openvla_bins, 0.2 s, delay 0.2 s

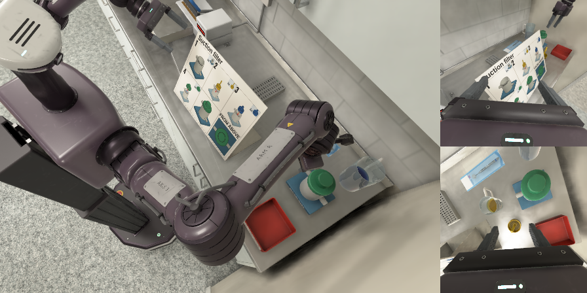R 242 34 726, 10 27 96, 20 94 -29, 66. L -151 -381 820, 78 49 40, -36 86 -37, 110. Base. Camera 900, 4 -42 -91

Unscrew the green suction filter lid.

142 135 132 125 134 156 153 128 128 128 128 128 128 255 128 128 128
